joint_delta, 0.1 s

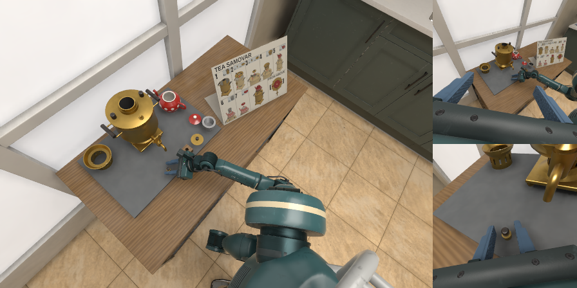R joints -22 19 20 109 -133 42 -28, 420 -386 43, 81 10 -58, 12 -99 0, 34. L joints 89 41 -38 117 -76 75 5, 378 44 572, 29 -83 -48, -96 -26 -12, 110. Torso joints 406. Base. Camera 240 -121 971, -1 -41 -91, -98 -16 8

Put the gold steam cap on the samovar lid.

R500500500500500500500472
